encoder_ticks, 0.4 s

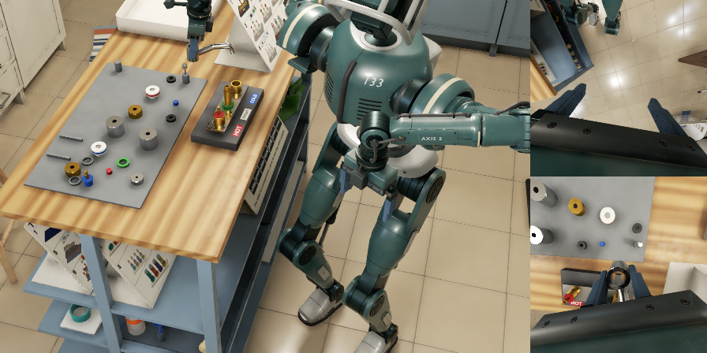R joints 62 138 -69 126 -78 71 34, 174 -548 175, 13 -13 -98, -68 -73 0, 35. L joints -26 128 45 123 125 -82 53, 343 237 257, 0 0 -100, 0 100 0, 110. Torso joints 405. Base. Camera 1301 892 1485, -49 -50 -71, -71 70 0
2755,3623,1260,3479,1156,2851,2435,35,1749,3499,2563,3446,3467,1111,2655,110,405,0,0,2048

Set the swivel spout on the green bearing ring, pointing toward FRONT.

2761,3658,1268,3540,1168,2855,2439,27,1750,3499,2563,3446,3467,1112,2655,110,405,0,0,2048
